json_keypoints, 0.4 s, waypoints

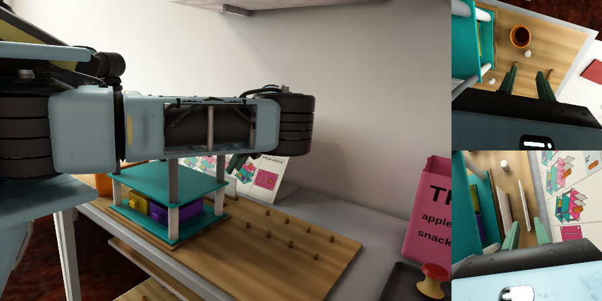R 621 -129 110, 1 49 -87, 100 -1 1, 30. L 432 194 175, 0 0 -100, 2 100 0, 40. Base. Camera -61 -621 417, 76 58 -29, 62 -78 5
{"right": {"points": [619.0, -187.5, 214.2, 595.8, -128.3, 109.5, 645.6, -129.0, 109.9]}, "left": {"points": [432.4, 194.5, 294.9, 433.1, 224.0, 174.8, 431.8, 163.9, 175.1]}, "base": [0.0, 0.0, 0.000]}

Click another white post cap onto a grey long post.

{"right": {"points": [619.1, -187.7, 214.3, 595.8, -128.4, 109.6, 645.7, -129.2, 109.9]}, "left": {"points": [430.6, 197.1, 145.9, 431.7, 226.9, 25.8, 430.3, 166.9, 25.9]}, "base": [0.1, 0.1, 0.000]}
